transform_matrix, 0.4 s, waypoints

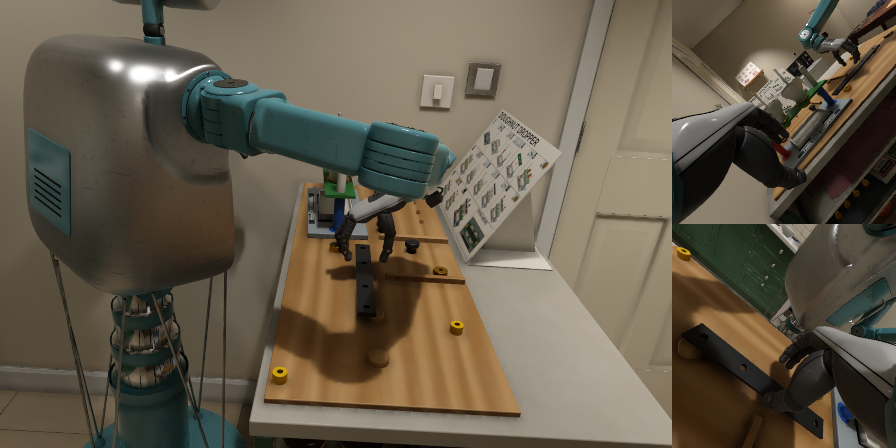R 275 -374 68, -3 -3 -100, -66 75 0, 52, tips 15 13 124, 21 80 125, 4 80 126. L 388 103 142, 20 -37 -91, -44 79 -42, 54, tips 15 -12 125, 21 -81 126, 4 -82 125. Base. Camera -442 -932 532, 68 61 -41, 69 -72 7
right matrix: -0.752 -0.658 -0.033 0.275 -0.657 0.753 -0.034 -0.374 0.047 -0.004 -0.999 0.068; gripper: 0.052; thumb: 0.015 0.013 0.124; index: 0.021 0.080 0.125; middle: 0.004 0.080 0.126
left matrix: -0.876 -0.437 0.203 0.388 -0.482 0.795 -0.369 0.103 0.000 -0.421 -0.907 0.142; gripper: 0.054; thumb: 0.015 -0.012 0.125; index: 0.021 -0.081 0.126; middle: 0.004 -0.082 0.125
base: 0.000 0.000 0.000

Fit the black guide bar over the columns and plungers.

right matrix: -0.743 -0.668 -0.032 0.273 -0.668 0.744 -0.032 -0.374 0.045 -0.003 -0.999 0.026; thumb: 0.015 0.014 0.124; middle: 0.004 0.080 0.125
left thumb: 0.016 -0.012 0.125
